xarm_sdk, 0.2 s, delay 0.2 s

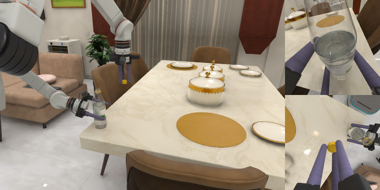R 569 -342 257, 0 0 -100, -94 35 0, 30. L 540 -234 72, 24 -92 -30, -97 -25 0, 89. Camera -313 -719 561, 88 28 -37, 31 -95 0
right.set_servo_cartesian([568.7, -341.9, 257.0, -179.8, -0.1, -110.7])
right.set_gripper_position(220)
left.set_servo_cartesian([540.5, -233.6, 71.7, 179.9, -72.3, -75.3])
left.set_gripper_position(656)

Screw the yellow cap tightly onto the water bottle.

right.set_servo_cartesian([546.0, -281.4, 259.9, -179.9, 0.1, -79.2])
right.set_gripper_position(125)
left.set_servo_cartesian([540.6, -233.5, 72.3, 179.7, -72.3, -75.1])
left.set_gripper_position(557)
